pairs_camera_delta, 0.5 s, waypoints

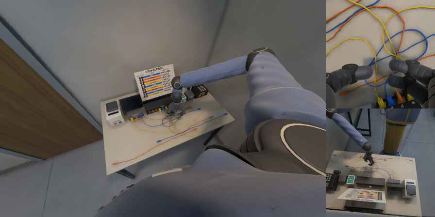R 119 56 996, 8 57 82, -99 -5 13, 26, tips 0 -25 158, 15 23 160, -15 24 160. Base. Camera 938, 0 -61 -79

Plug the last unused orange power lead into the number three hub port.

position x=+110 y=+53 z=-29 rotation rx=+0.6 ry=+18.4 rz=+25.8 grip=-1 thumb thumb_x=+0 thumb_y=+0 thumb_z=+0 index index_x=+0 index_y=+0 index_z=+0 middle middle_x=+0 middle_y=+0 middle_z=+0
